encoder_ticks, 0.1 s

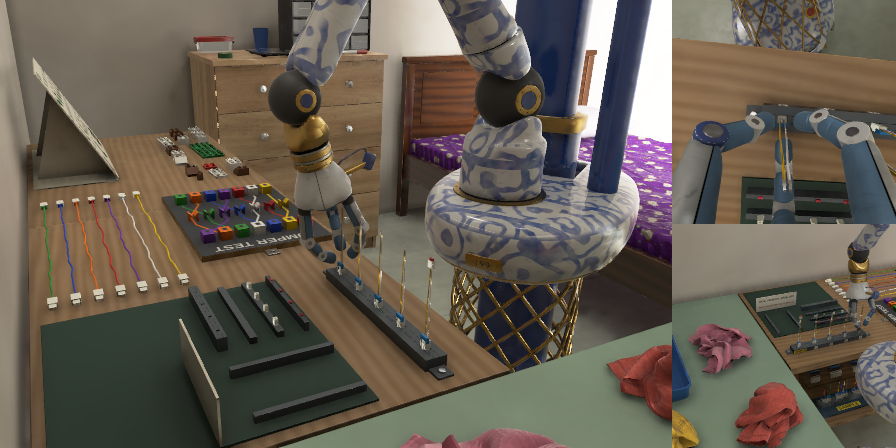R joints 38 29 8 121 -4 48 -60, 333 -160 56, -24 16 -96, 82 56 -12, 22, tips 0 -19 147, 17 10 146, -17 9 146. Torso joints 480. Camera 1073 298 430, -79 -50 -36, -54 84 1
2480,2373,2143,3422,2000,2594,1360,22,0,-19,147,17,10,146,-17,9,146,480

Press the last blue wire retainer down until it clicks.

2465,2414,2133,3365,2002,2680,1388,22,0,-19,147,16,10,147,-16,9,146,480
